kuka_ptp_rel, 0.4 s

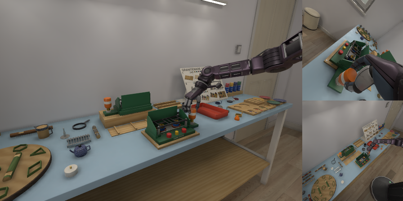R joints 40 52 -50 67 98 -58 -65, 509 -299 89, -1 -1 -100, 51 86 -1, 32, tips 12 18 104, 20 62 105, 5 62 105, -8 34 54, -18 33 48. Torso joints 753. Base. Camera 271 390 355, 56 -77 -29, -81 -58 -1

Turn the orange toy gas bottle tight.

PTP_REL {A1 -8.76, A2 3.40, A3 3.21, A4 17.70, A5 -39.61, A6 10.01, A7 65.21}
GRIP(16.2)
SET_thumb({thumb_x 0.3, thumb_y 2.7, thumb_z -1.1})
SET_index({index_x 0.1, index_y -3.2, index_z 0.2})
SET_middle({middle_x 0.3, middle_y -3.2, middle_z -0.1})
SET_ring({ring_x 0.0, ring_y 0.0, ring_z -1.4})
SET_little({little_x 1.0, little_y 0.0, little_z -2.1})
